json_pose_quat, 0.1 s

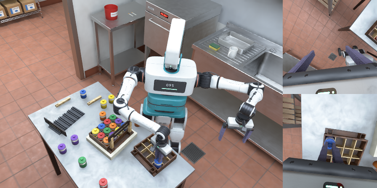R 521 -37 106, 0 -1 -100, -70 -72 1, 17. L 433 378 249, 0 0 -100, -1 -100 0, 128. Base. Camera 1325 -121 1406, -72 -4 -69, -9 100 4
{"right": {"position": [0.521, -0.037, 0.106], "rotation": [0.004, 0.927, -0.376, 0.000], "gripper": 0.017}, "left": {"position": [0.433, 0.378, 0.249], "rotation": [0.001, 1.000, -0.004, 0.001], "gripper": 0.128}, "base": [0.000, 0.000, 0.000]}

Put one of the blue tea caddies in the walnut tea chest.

{"right": {"position": [0.520, -0.037, 0.104], "rotation": [0.003, 0.927, -0.376, 0.000], "gripper": 0.000}, "left": {"position": [0.432, 0.378, 0.249]}}
